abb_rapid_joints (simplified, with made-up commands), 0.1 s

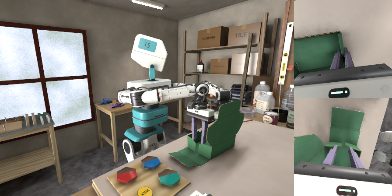R joints 99 21 -88 67 96 -98 -36, 559 -127 117, 0 0 -100, -99 11 0, 46. L joints 96 8 -94 54 93 -94 39, 582 84 63, 1 8 -100, 11 99 8, 12. Torso joints 360. Base. Camera 956 -791 502, -75 62 -22, 64 77 -3
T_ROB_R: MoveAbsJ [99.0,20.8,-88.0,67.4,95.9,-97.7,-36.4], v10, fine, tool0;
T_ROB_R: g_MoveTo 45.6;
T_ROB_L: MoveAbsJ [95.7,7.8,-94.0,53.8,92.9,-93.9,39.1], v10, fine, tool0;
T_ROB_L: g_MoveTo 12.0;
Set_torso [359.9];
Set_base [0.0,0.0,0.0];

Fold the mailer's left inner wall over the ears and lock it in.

T_ROB_R: MoveAbsJ [98.4,20.5,-88.3,66.5,95.8,-97.5,-36.9], v40, fine, tool0;
T_ROB_R: g_MoveTo 45.7;
T_ROB_L: MoveAbsJ [95.7,4.8,-96.4,51.2,90.8,-95.5,39.3], v150, fine, tool0;
T_ROB_L: g_MoveTo 0.0;
Set_base [-0.2,0.0,0.0];
